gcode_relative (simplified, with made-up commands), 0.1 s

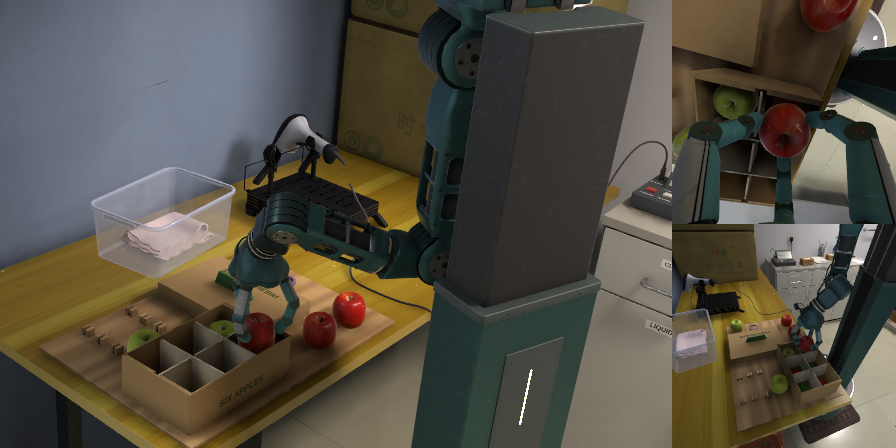R 225 237 850, 0 0 -100, -100 -5 0, 55, tips 0 -36 152, 32 19 152, -30 17 152. Base. Camera -961 928 1714, 74 -52 -44, -54 -84 9

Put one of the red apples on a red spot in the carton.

G91 G1 X-0.1 Y0.2 Z-1.2 A0.0 B0.0 C0.0 S40.5
M100 (thumb) 0.0 -6.0 1.0
M100 (index) 7.0 5.0 2.0
M100 (middle) -6.0 4.0 2.0
